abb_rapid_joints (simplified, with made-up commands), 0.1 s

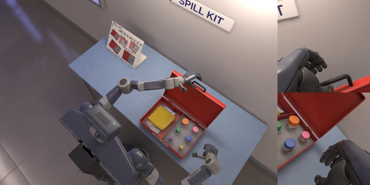R joints 89 73 -63 85 87 -82 -30, 442 -486 1061, 0 0 -100, 94 34 -1, 31, tips 15 24 124, 21 69 126, 4 70 125, -13 70 122, -27 72 110. L joints -8 95 -74 43 43 -41 66, 736 -166 1250, 43 -50 -75, -87 0 -50, 40, tips 15 -19 124, 21 -75 125, 4 -74 125, -12 -75 122, -28 -76 109. Torso joints 621. Base. Camera 12 -348 2393, 31 34 -89, 68 -73 -4
T_ROB_R: MoveAbsJ [88.8,72.7,-63.2,84.7,87.4,-81.8,-30.0], v10, fine, tool0;
T_ROB_R: g_MoveTo 30.6;
T_ROB_R: Set_thumb [15.2,24.0,124.0];
T_ROB_R: Set_index [20.9,69.4,125.6];
T_ROB_R: Set_middle [3.8,69.8,125.4];
T_ROB_R: Set_ring [-12.6,69.8,121.6];
T_ROB_R: Set_little [-27.2,72.0,109.6];
T_ROB_L: MoveAbsJ [-8.0,95.4,-73.5,42.6,42.9,-41.1,66.1], v10, fine, tool0;
T_ROB_L: g_MoveTo 40.0;
T_ROB_L: Set_thumb [15.0,-19.4,124.4];
T_ROB_L: Set_index [20.9,-74.6,125.1];
T_ROB_L: Set_middle [4.0,-74.1,125.3];
T_ROB_L: Set_ring [-12.3,-74.5,121.8];
T_ROB_L: Set_little [-27.6,-76.4,109.5];
Set_torso [620.7];
Set_base [0.0,0.0,0.0];

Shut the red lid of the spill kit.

T_ROB_R: MoveAbsJ [88.7,72.7,-63.3,84.6,87.4,-81.8,-30.0], v10, fine, tool0;
T_ROB_R: g_MoveTo 30.5;
T_ROB_R: Set_index [20.9,70.1,125.1];
T_ROB_R: Set_middle [3.8,70.2,125.2];
T_ROB_R: Set_ring [-12.7,70.1,121.8];
T_ROB_R: Set_little [-27.6,72.0,109.3];
T_ROB_L: MoveAbsJ [-9.6,94.2,-73.7,39.9,41.9,-39.1,65.9], v150, fine, tool0;
T_ROB_L: g_MoveTo 40.1;
T_ROB_L: Set_thumb [15.2,-19.7,124.4];
T_ROB_L: Set_index [20.9,-74.2,125.0];
T_ROB_L: Set_little [-27.5,-76.5,109.5];
Set_base [0.0,0.2,0.0];
